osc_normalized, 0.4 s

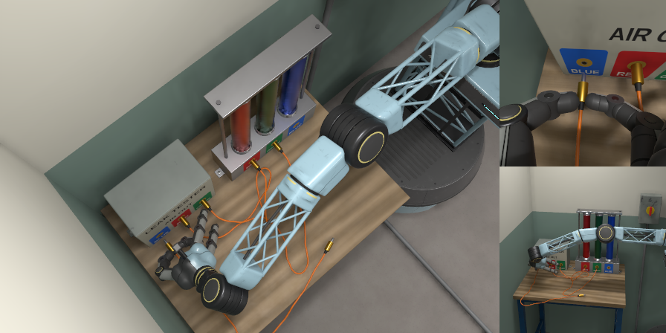R 1028 -151 49, 11 -71 -70, -99 -5 -11, 7, tips 0 -17 158, 30 126 156, 0 13 161, -30 127 155. Base. Camera 994 128 1448, -19 -22 -96, -75 66 0

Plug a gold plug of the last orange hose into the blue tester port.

[0.011, -0.043, 0.021, 0.001, 0.001, -0.039, 1.00, 0.000, 0.000, 0.000, 0.000, 0.000, 0.000, 0.000, 0.000, 0.000, 0.000, 0.000, 0.000, 0.000, 0.000, 0.000]
